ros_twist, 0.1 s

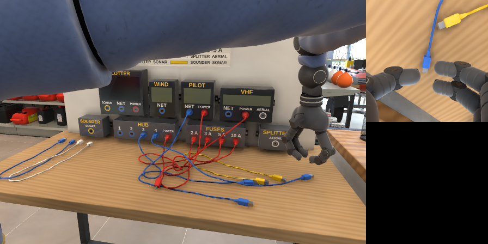R 736 -704 69, 6 -6 -100, 72 70 0, 18, tips 0 -21 159, 15 19 160, -15 19 160. Base. Camera -102 -538 413, 93 26 -28, 27 -96 0

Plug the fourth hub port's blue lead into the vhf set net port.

twist: {linear: {x: -0.005, y: 0.007, z: -0.117}, angular: {x: 0.01, y: 0.01, z: -0.08}}
gripper: {position: 0.021}
thumb: {thumb_x: 0.000, thumb_y: -0.027, thumb_z: -0.001}
index: {index_x: 0.000, index_y: 0.030, index_z: -0.001}
middle: {middle_x: 0.000, middle_y: 0.035, middle_z: 0.011}
cmd_vel: {linear: {x: 0.000, y: 0.000}, angular: {z: 0.00}}
